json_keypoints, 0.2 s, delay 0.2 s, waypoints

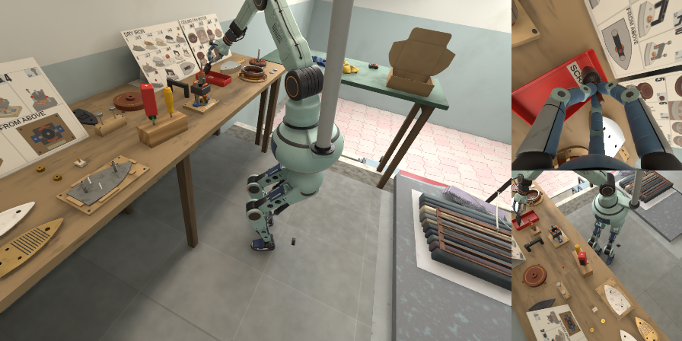R 410 -541 940, 60 -20 -77, 9 -94 32, 2, tips 0 -8 146, 8 4 147, -9 5 146. Base. Camera 193 950 1412, -7 -75 -66, -99 0 10
{"arm": {"points": [337.6, -517.1, 1032.5, 409.0, -530.6, 936.4, 411.0, -551.8, 943.5], "thumb": [0.0, -8.5, 145.7], "index": [8.1, 4.2, 146.8], "middle": [-8.7, 5.0, 146.4]}, "base": [0.0, 0.0, 0.000]}

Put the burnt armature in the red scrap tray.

{"arm": {"points": [301.1, -505.4, 1001.9, 380.9, -523.0, 913.4, 382.1, -541.7, 920.5], "thumb": [0.0, 0.0, 141.2], "index": [-6.3, -3.0, 137.7], "middle": [5.8, -1.7, 137.5]}, "base": [-0.3, 0.3, 0.000]}
